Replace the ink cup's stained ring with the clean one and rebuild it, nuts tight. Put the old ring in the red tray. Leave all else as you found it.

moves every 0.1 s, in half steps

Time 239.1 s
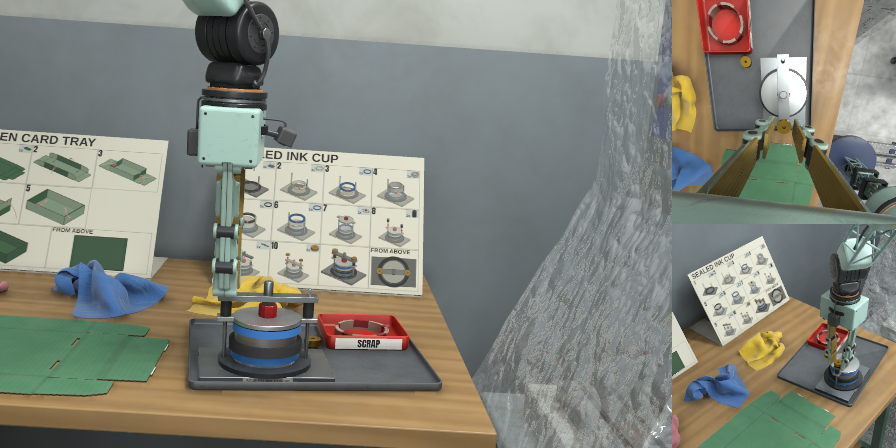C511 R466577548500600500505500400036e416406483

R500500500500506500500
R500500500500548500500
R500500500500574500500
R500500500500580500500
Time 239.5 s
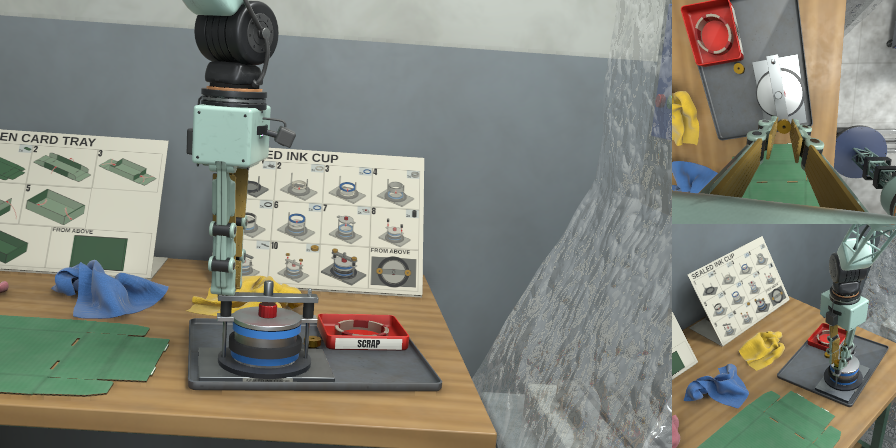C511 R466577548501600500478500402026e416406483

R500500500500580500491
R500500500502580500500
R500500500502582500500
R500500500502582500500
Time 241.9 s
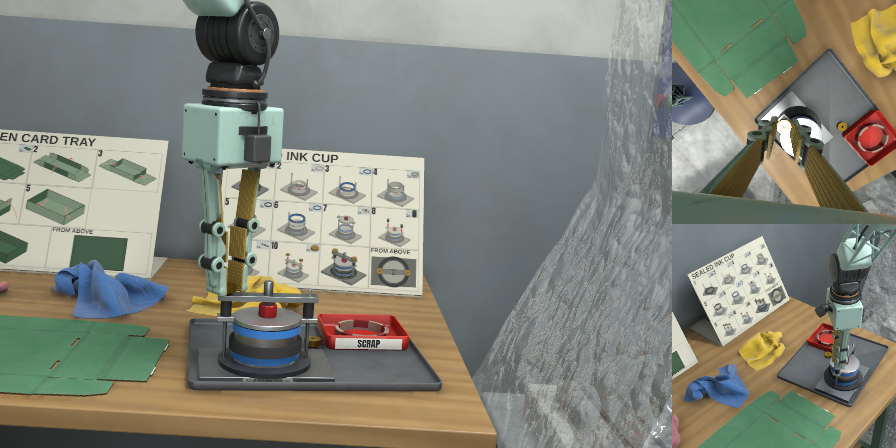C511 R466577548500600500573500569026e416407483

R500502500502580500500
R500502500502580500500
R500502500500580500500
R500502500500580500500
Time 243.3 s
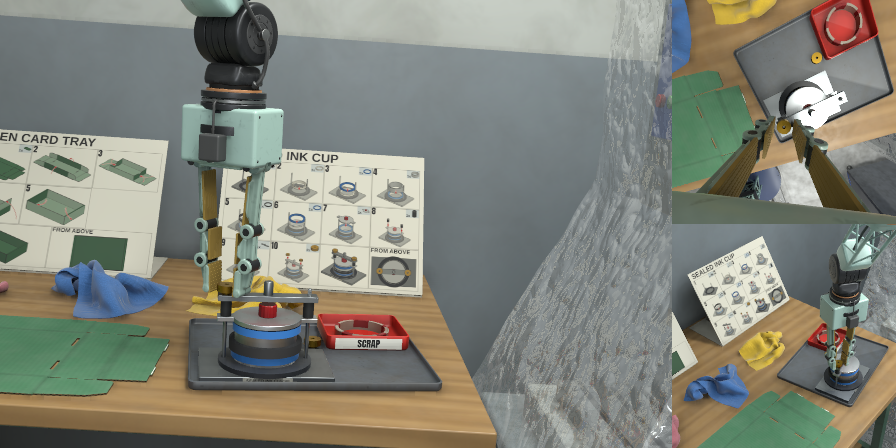C511 R466577548501600500591499459036e416407483

R500500500500466500500
R500498500500432500500
R500498500500422500500
R500500500500422500500
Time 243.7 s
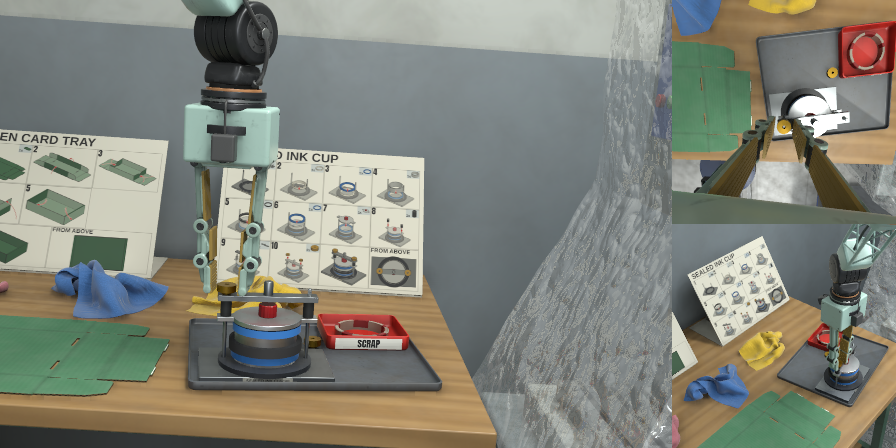C511 R466577548501600500600499498036e416406483

R500502500500420500500
R500500500500420500500
R500500500498422500500
R500500500498422500500
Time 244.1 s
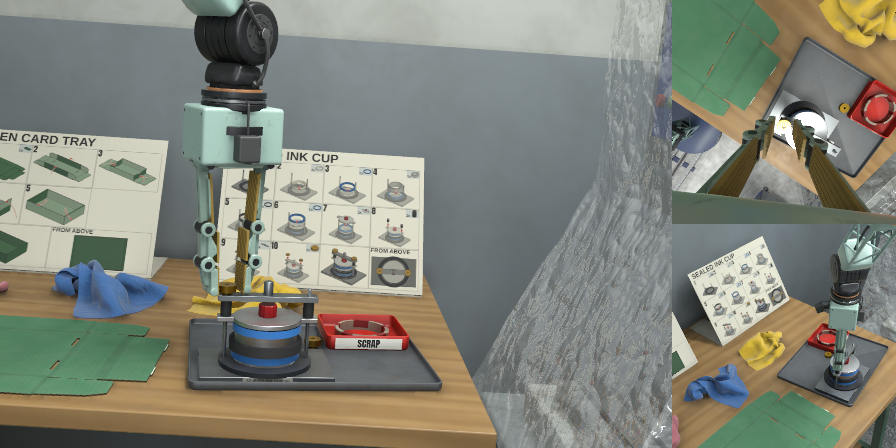C511 R466577548501600501587499550036e416406483

R500500502500422500500
R500498500500422500500
R500500500500422500500
R500500500500422500500
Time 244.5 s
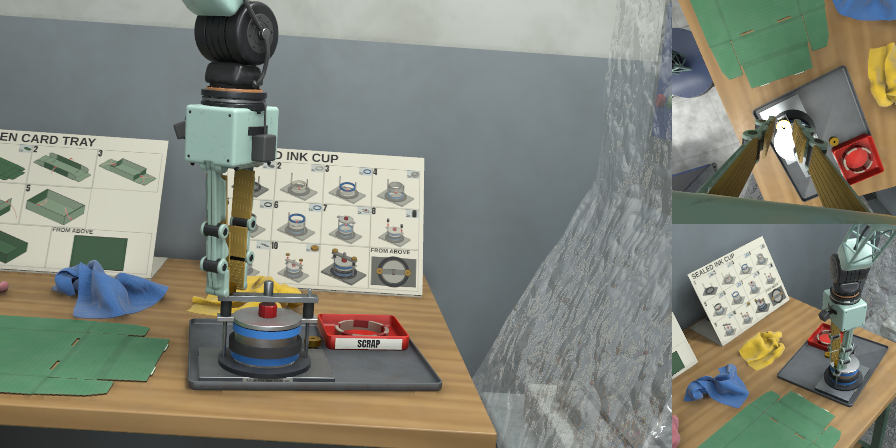C511 R466577548501600501536499593036e416406483

R500500500498422500500
R500500500498422500500
R500500500500422500500
R500500498500420500500
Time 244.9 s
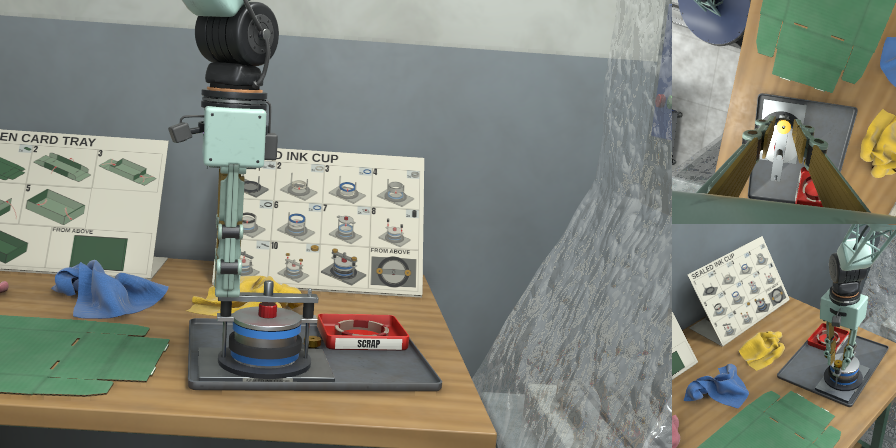C511 R466577548501600500484500599036e416406483

R500500500500422500500
R500500502500422500500
R500500500500422500500
R500500500498422500500
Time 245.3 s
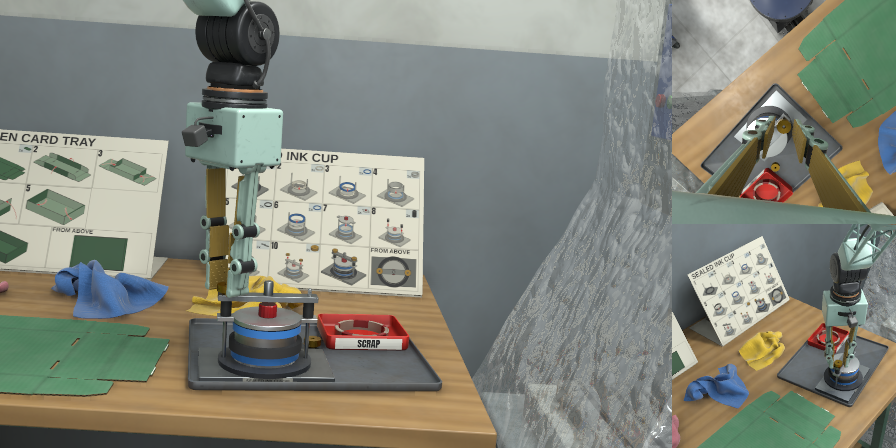C511 R466577548500600501425500566036e417406483

R500500500498422500500
R500500500500422500500
R500498500500422500500
R500500500500422500500
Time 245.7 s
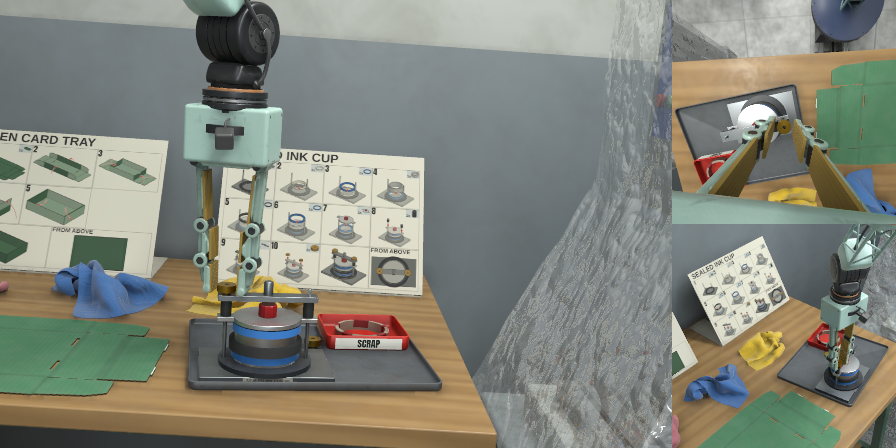C511 R466577548500600500401500511036e417407483

R500500500500422500500
R500500500500422500500
R500500500500422500500
R500500500500420500500
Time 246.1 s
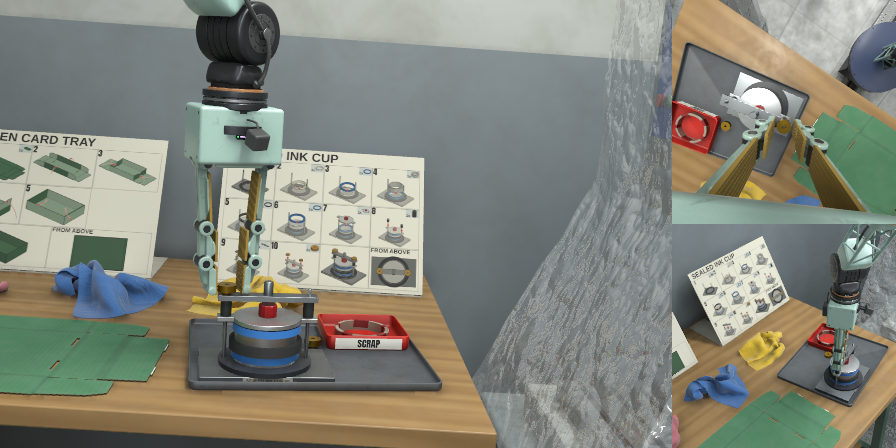C511 R466577548500600500412500452036e417407483

R500500500500420500500
R500500500500422498500
R500500500500432498478
R500500500500460500500
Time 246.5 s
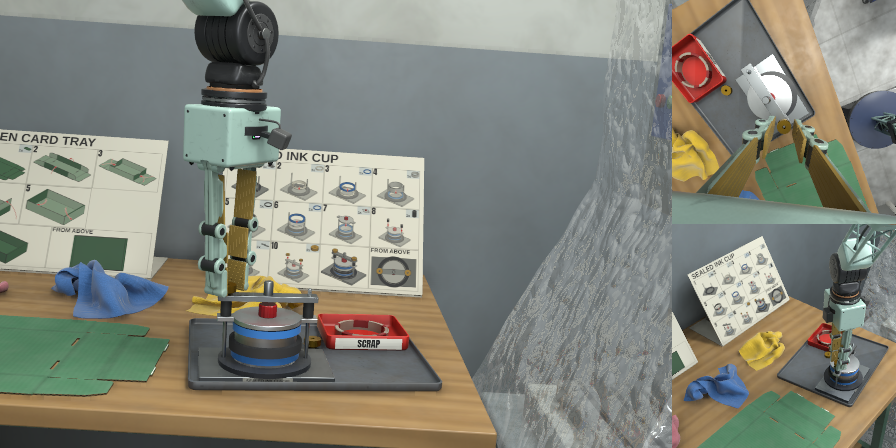C511 R466577548501600500453501412036e416406483

R500500500500496500500
R500500500500540500500
R500500500500570500500
R500500500500580500500
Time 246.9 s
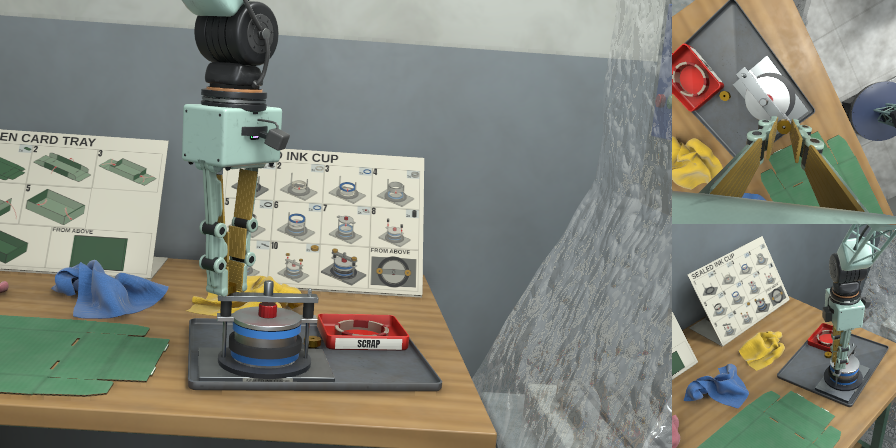C511 R466577548501600500434501424026e416406483

R500500500500582500500
R500500500502582500500
R500500500502580500500
R500500500502580500500
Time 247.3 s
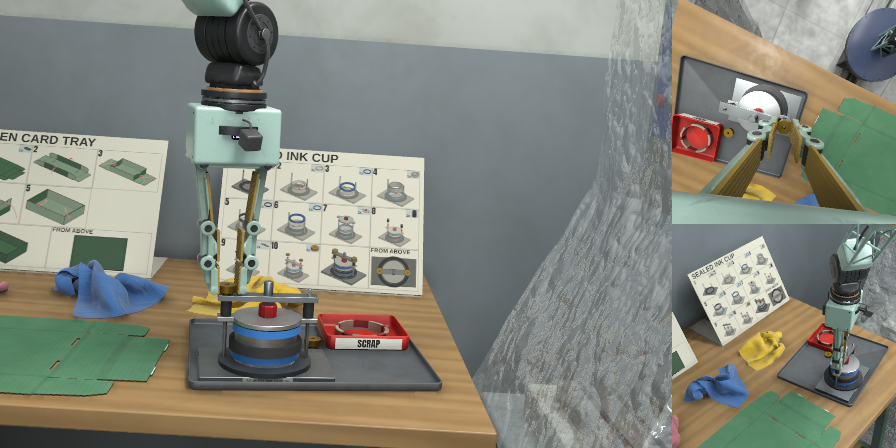C511 R466577548501600500405501470026e416406483

R500500500500580500500
R500500500500580500500
R500500500500580500500
R500500500502580500500
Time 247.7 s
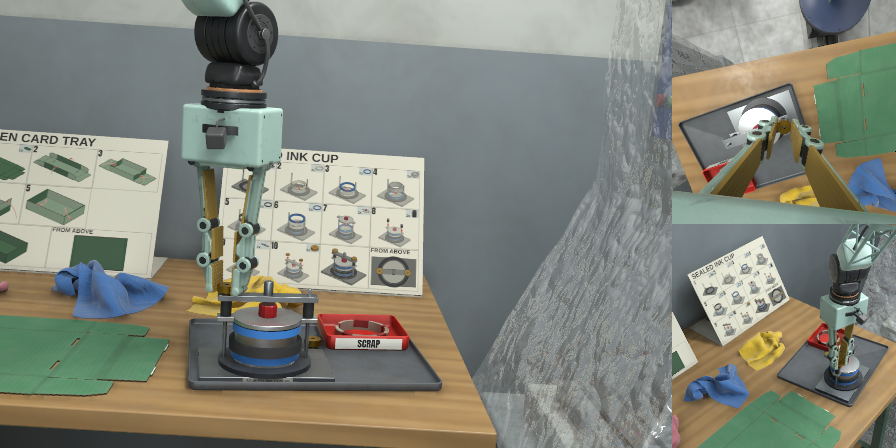C511 R466577548501600500405501531026e416407483

R500500500502580500500
R500500500502580500500
R500500500500580502500
R500500500502582502500
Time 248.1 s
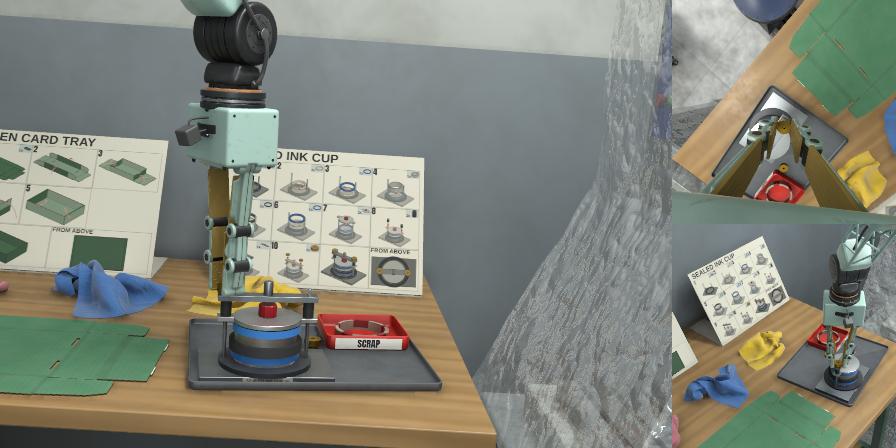C511 R466577548501600500447501585026e416407483

R500500500502580500500
R500500500502580500500
R500500500502580500500
R500500500502580500500
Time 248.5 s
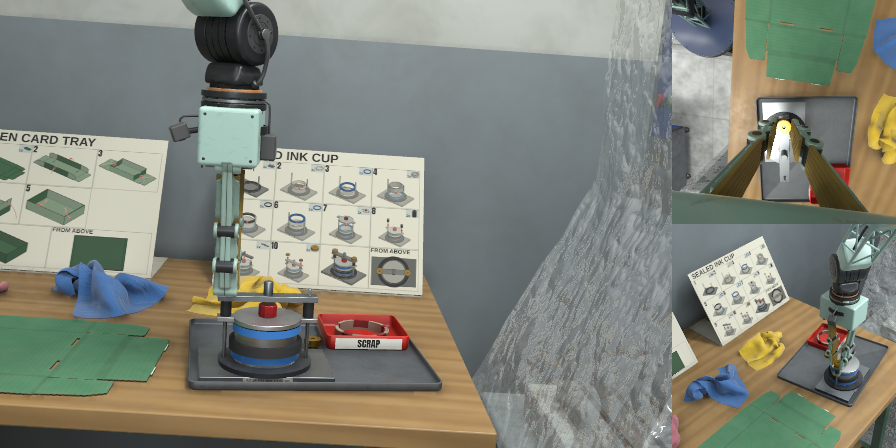C511 R466577548501600500507500600026e416407483

R500500500502582500500
R500500500502580500500
R500500500502580500500
R500500500502580500500
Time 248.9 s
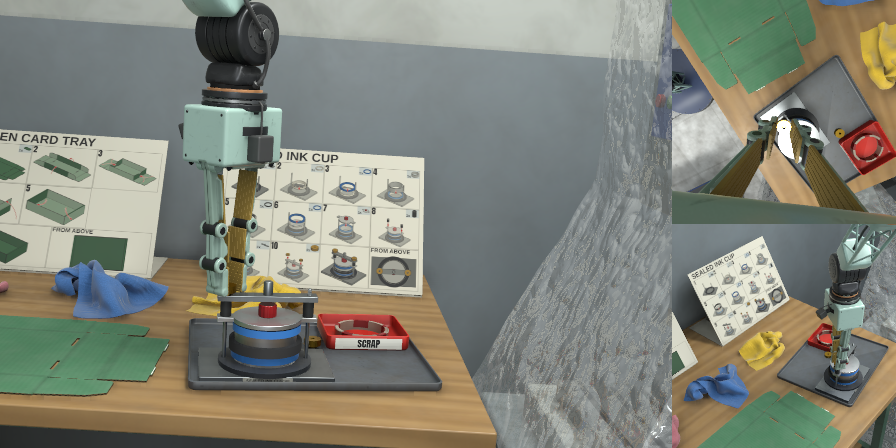C511 R466577548500600500564500577026e416407484

R500500500502580500500
R500500500502582500500
R500500500500582498500
R500500500500570498500
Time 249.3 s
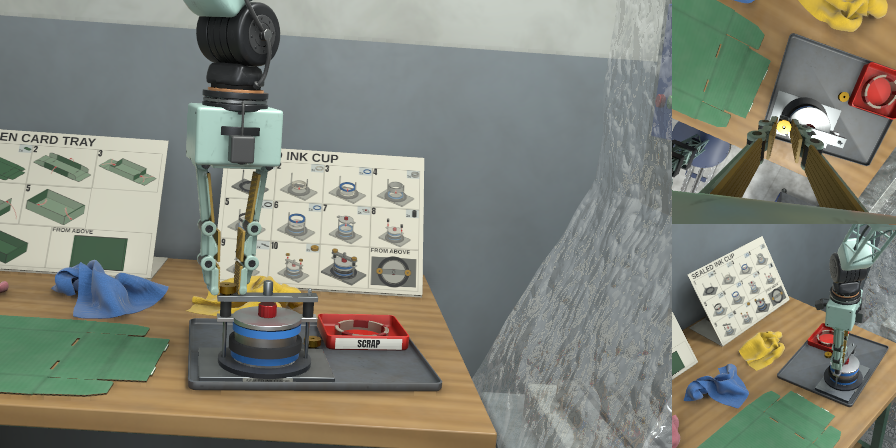C511 R466577548500600500597500525026e417407483

R500500500500538500500
R500500500502512500500
hold
R500500500500500500500
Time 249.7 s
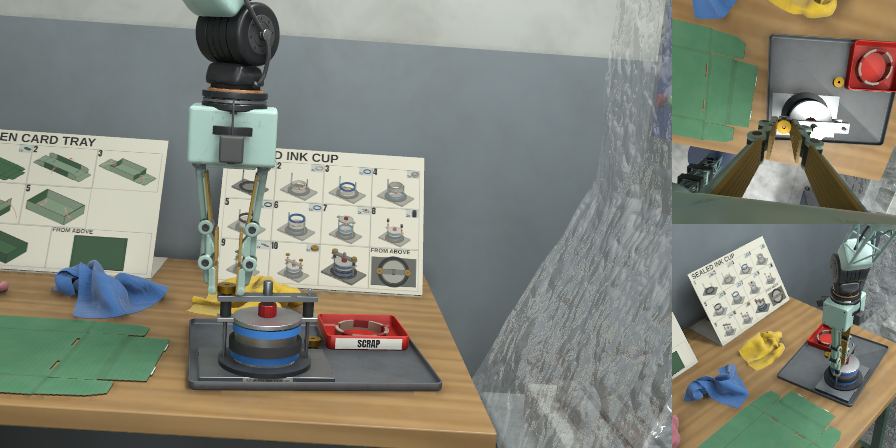C511 R466577548500600500600500508026e417407483

R500500500498500500512
hold
hold
hold
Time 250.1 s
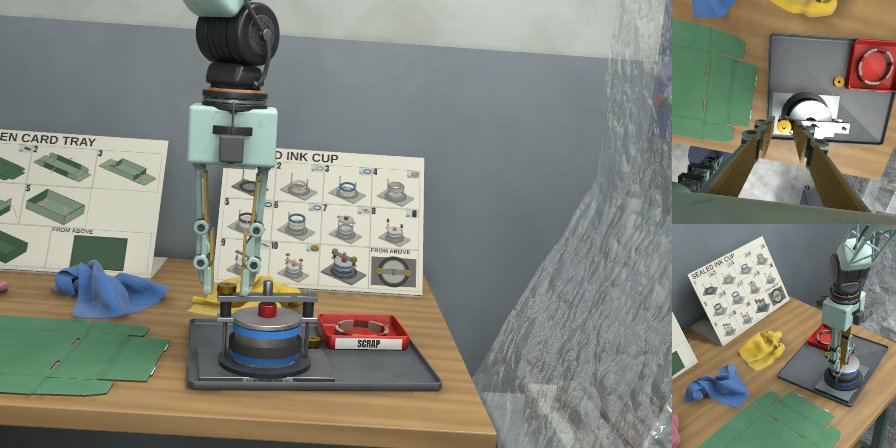C511 R466577548500600500600500508038e417407483

R500496500
R500482500500498500500
R504468503500490500500
R512456512500464500500
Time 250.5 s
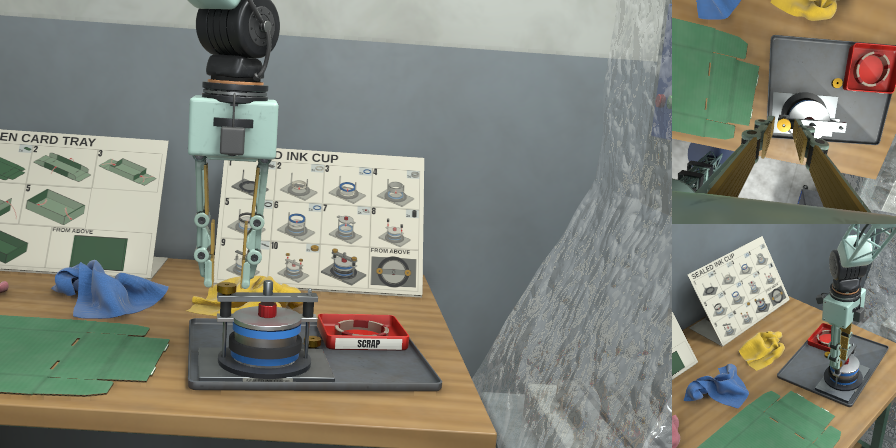C511 R466574548500600500600500509038e415405482

R528462527500442500500
R547488546500434500500
R562516558500432500500
R569532566500432500500
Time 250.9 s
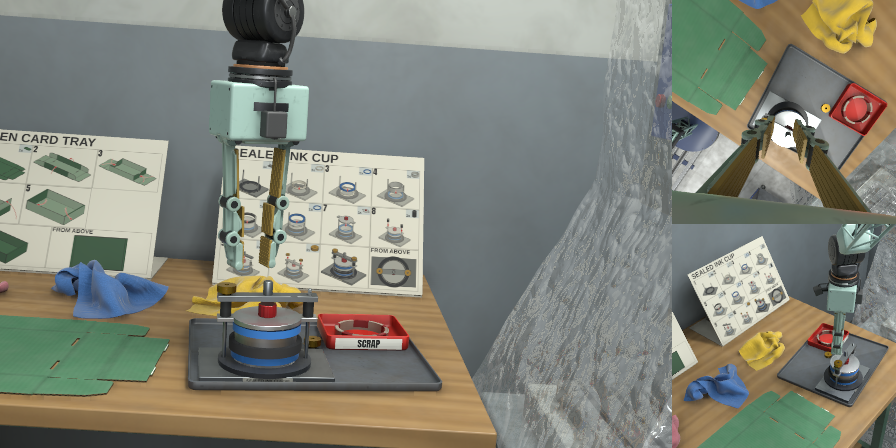C511 R474569555500600500587500550038e419410485

R571532566500432500500
R571538566500432498500
R565548561503430496500
R555560551505428497500
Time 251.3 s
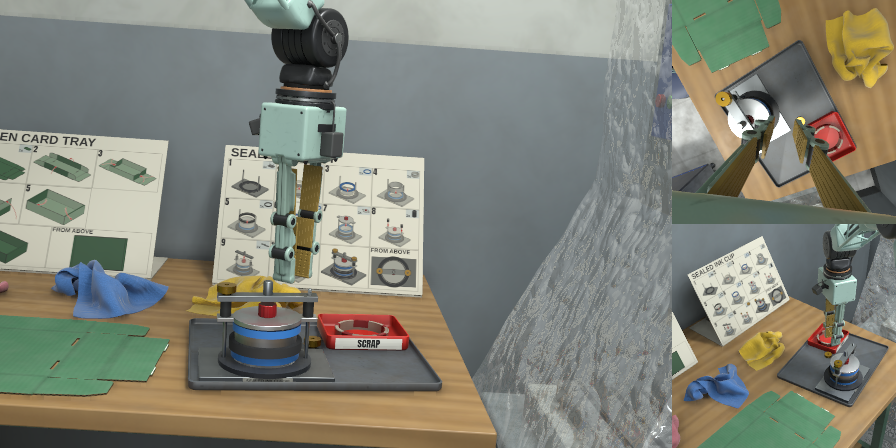C511 R490577571499600498543502590038e430427496

R544570539505428497500
R532578529505432497500
R520574517505440497500
R509558507505458497500
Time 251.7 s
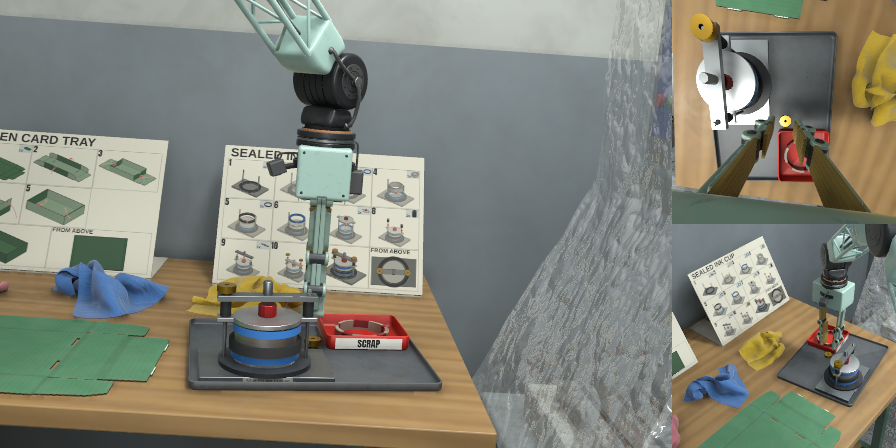C511 R497593578499600499493501600038e437442503

R502538502505476497500
R500516500503490496500
hold
R500500500
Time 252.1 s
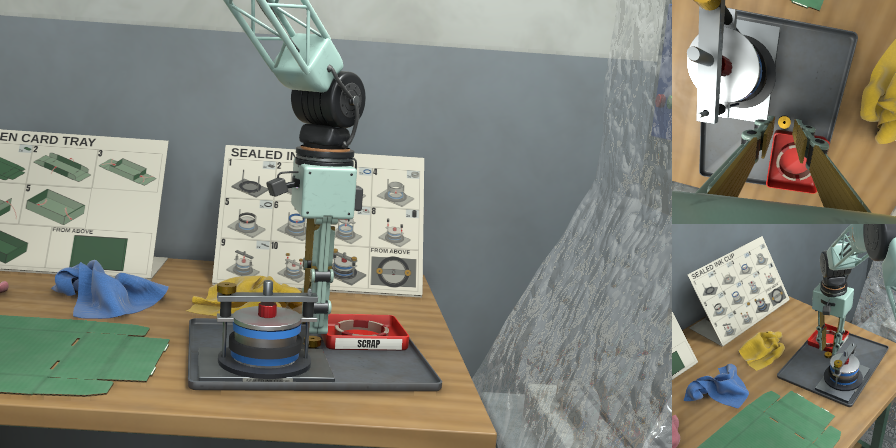C511 R498598578500600500482500598038e437444504

R500502500500500500500
hold
hold
R498508500
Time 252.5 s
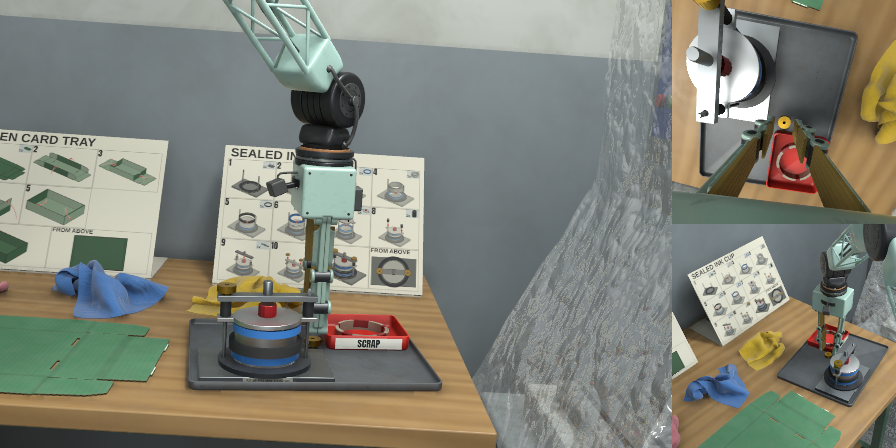C511 R498598578500600500482500598038e438444504

R498516500
R500524500
R500526500
R500524500
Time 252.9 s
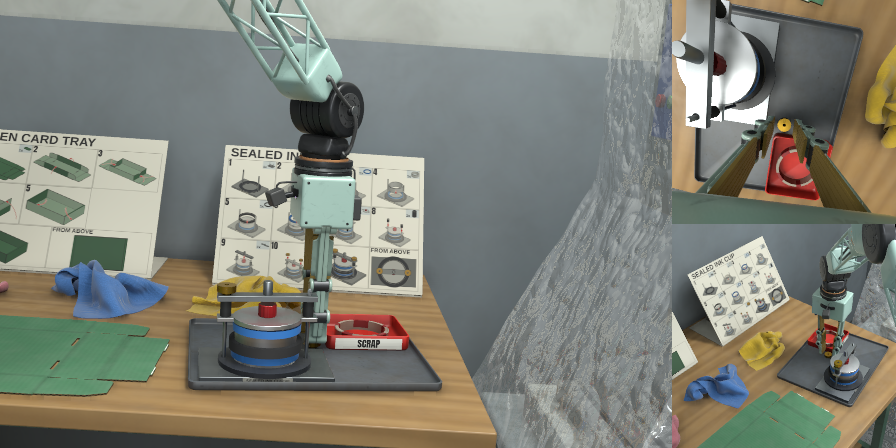C511 R498602578500600500482500598038e438446505

R500516500
R500506500
hold
R500500500500500500483
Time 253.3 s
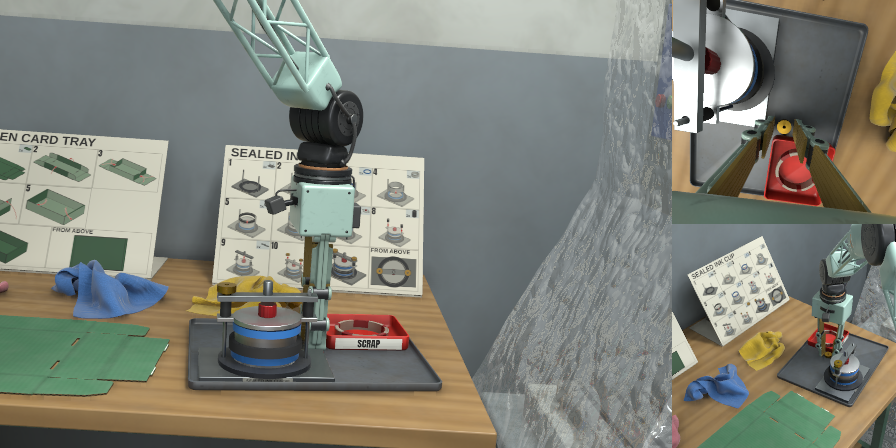C511 R498605578500600500482500598038e439447506

hold
hold
hold
hold
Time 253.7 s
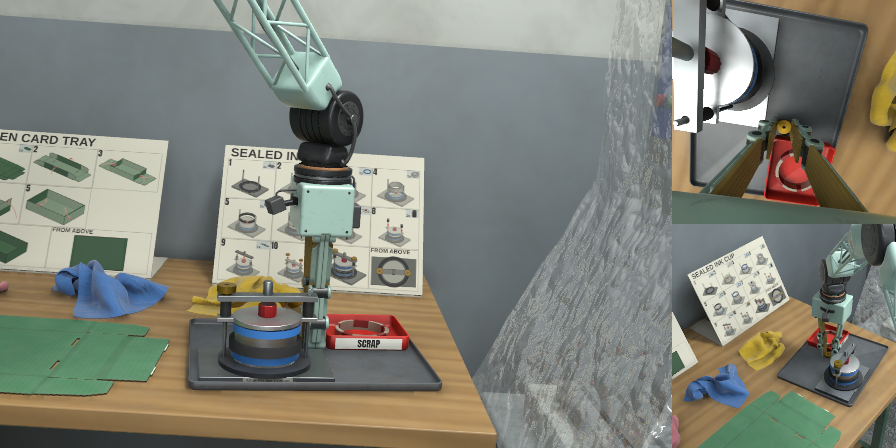C511 R498605578500600500482500598026e439448506

hold
R500500500500500500493
R500500500500500500504
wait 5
R500484500500490500500
R500464500500478500500
R498434500500458500500
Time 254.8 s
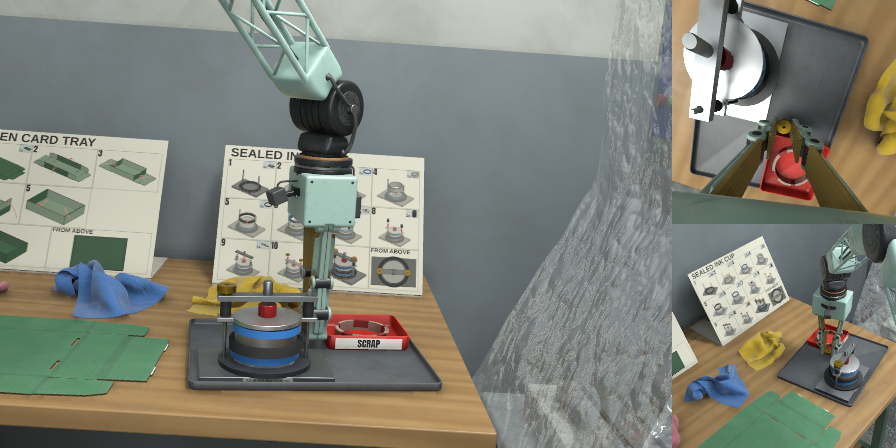C511 R498599578501600500470500595026e438445505

R500416500500438502500
R500402500498426502500
R500398500498420502500
R500398500498420502500
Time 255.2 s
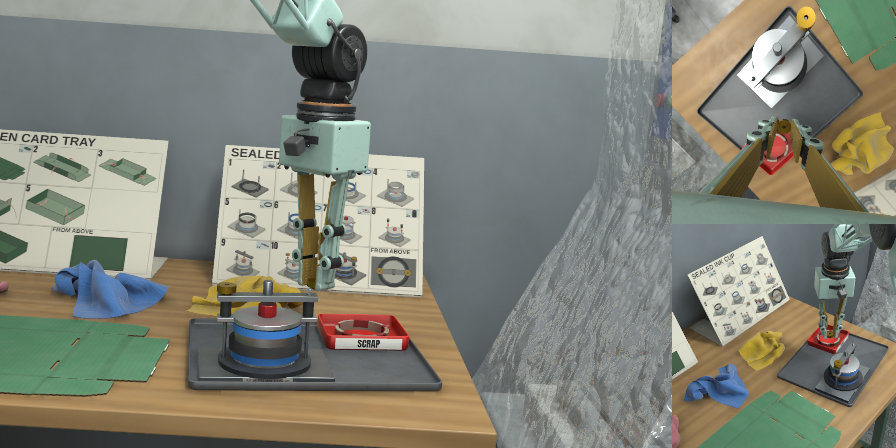C511 R497578578501600501423500563026e434434499

R500396500498420502500
R500398500498420502500
R500398498498420500500
R500406490498422500500
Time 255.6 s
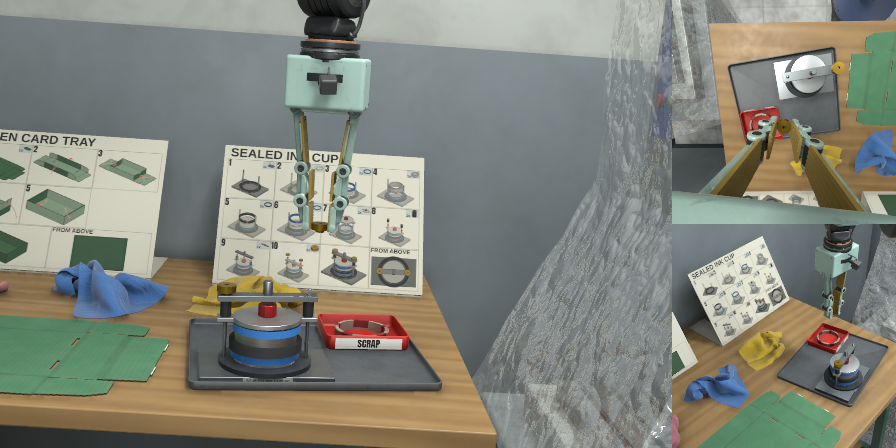C511 R497555578501600501400501507026e429424494

R497414479498424502500
R497424465498424502500
R496432451498424502500
R496446439498424502500
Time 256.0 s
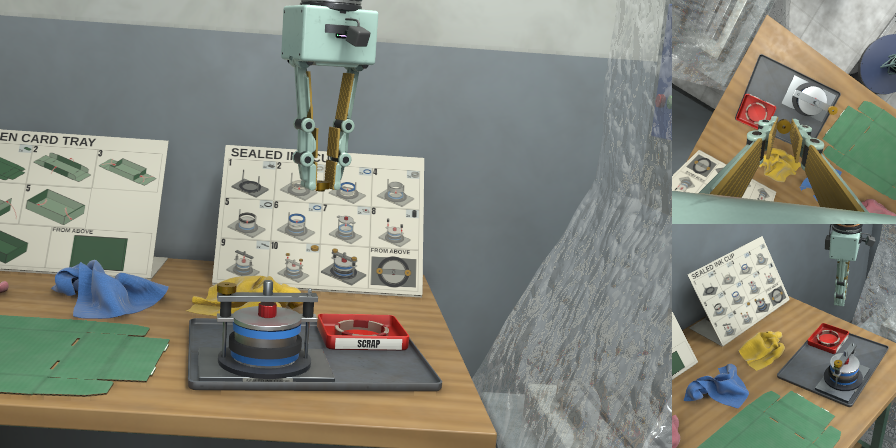C511 R497539569501600501414501450026e425414485

R495458430498426502500
R495480432498428502500
R495502442498426502500
R498530459496424499500
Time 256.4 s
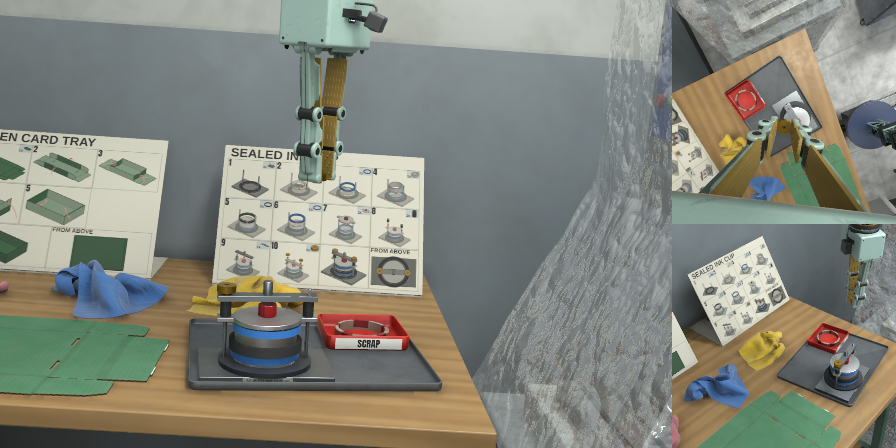C511 R495537555500600501455501411026e422404475

R500558474496422499500
R500580488498420500500
R501596496500420500500
R500598500500422500500
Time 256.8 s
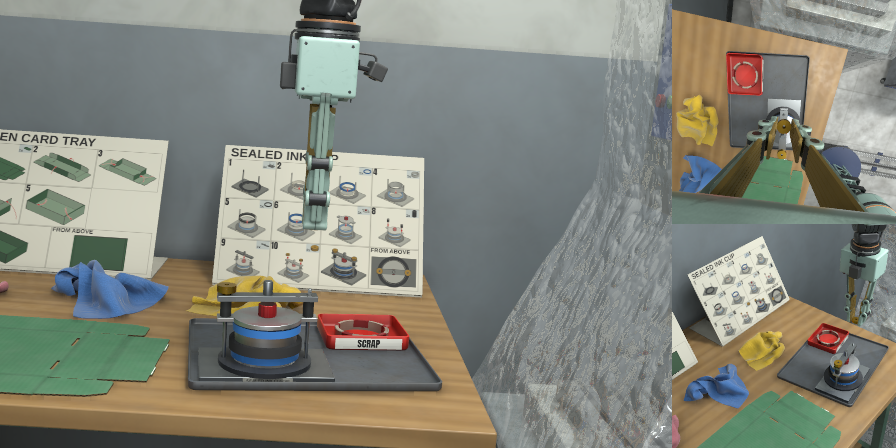C511 R495555553499600500515500401026e426409478

R500596500500424498500
R500580500502436498500
R498556500502456498500
R498530500502476498500
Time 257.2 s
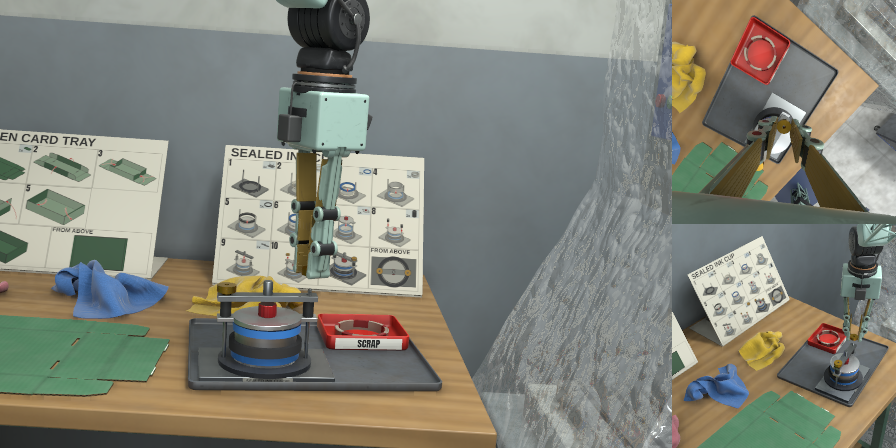C511 R495571553500600500554500416026e431416483

R500512500502490498500
R500500498500498500500
R500498500
hold
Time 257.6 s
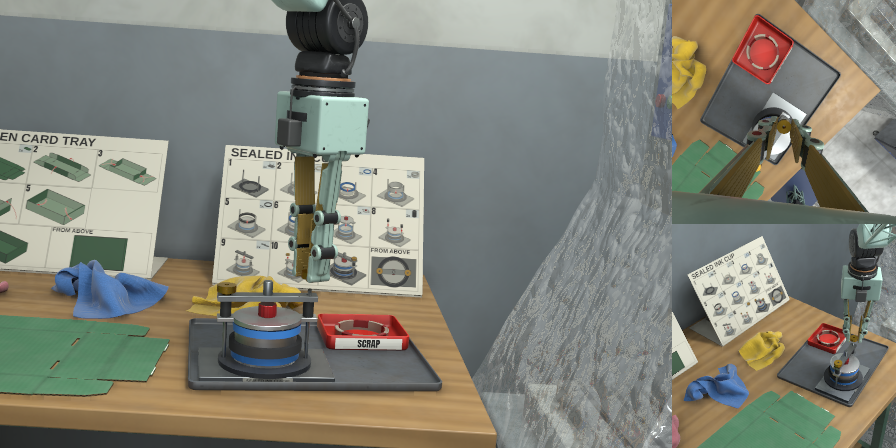C511 R495571553500600500556500417026e431416483

R500504500
R500510500
R500514500
R500516500
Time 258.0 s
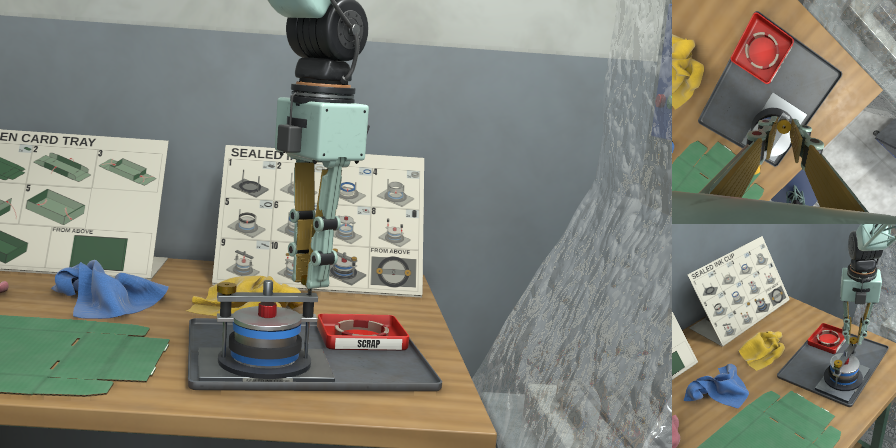C511 R495574553500600500556500417026e432417484

R500514500
R500514500
R500510500
hold
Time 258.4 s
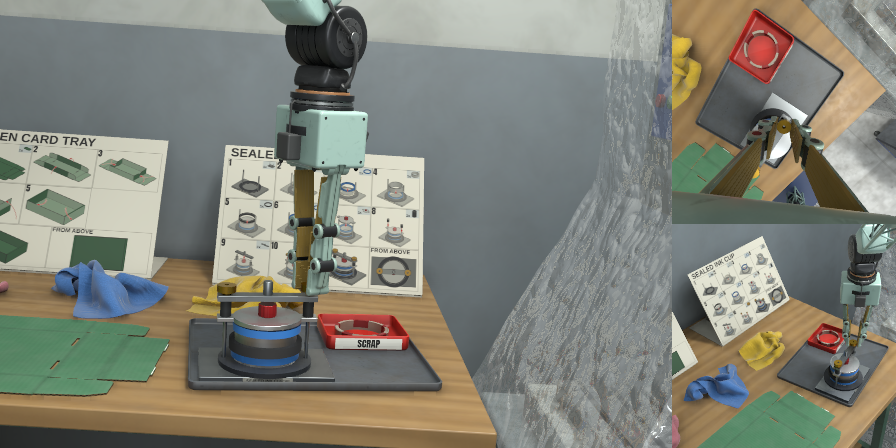C511 R495576553500600500556500417026e433418485

hold
R500502500500534500500
R500502500500568500500
R500502500500580500500
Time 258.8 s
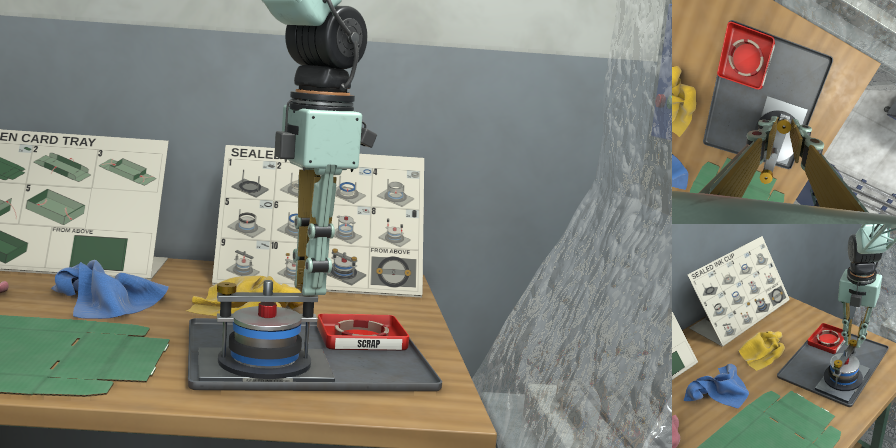C511 R495576553500600500526500403026e433418485

R500502500500580500500
R500502500500580500500
R500502500500580500500
R500502500500580500500
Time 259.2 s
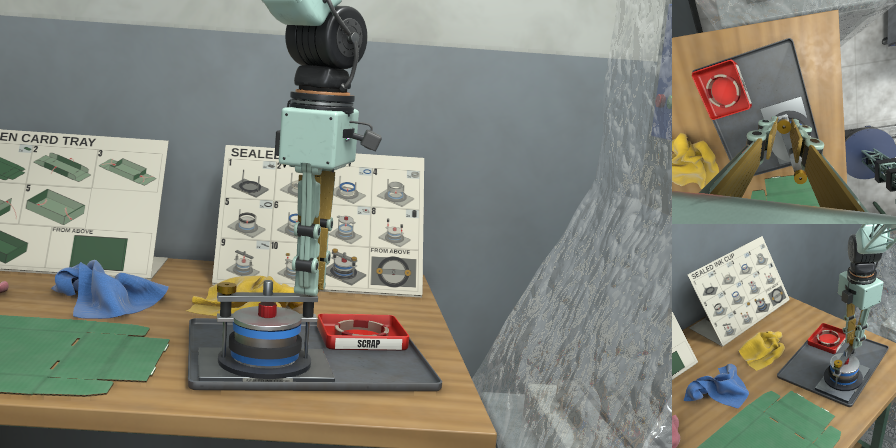C511 R495576553500600500465500406026e433418485

R500502500500580500500
R500502500500580500500
R500502500500580500500
R500502500500580500500
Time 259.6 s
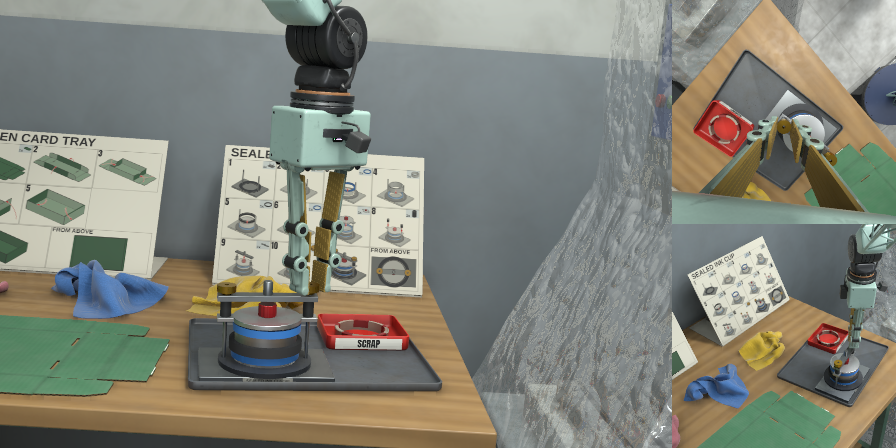C511 R495576553500600500417500444026e433418485

R500502500500578500500
R500502500500580500500
R500502500500580500500
R500502500500578500500
